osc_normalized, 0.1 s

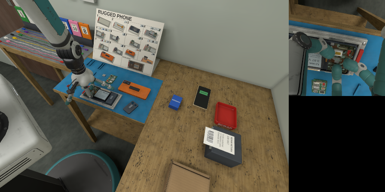R 392 153 33, 4 -4 -100, 38 92 -2, 21, tips 0 -19 132, 110 -36 132, 11 15 132, -11 15 132, -113 -36 129. Base. Camera 235 -355 604, 47 40 -79, 69 -72 4

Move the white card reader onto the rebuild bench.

[0.001, -0.005, -0.033, 0.000, 0.000, 0.000, 0.78, 0.000, 0.015, -0.014, -0.013, 0.005, 0.007, -0.010, -0.011, -0.016, 0.010, -0.011, -0.016, 0.013, 0.013, 0.013, 0.000, 0.000, 0.000]
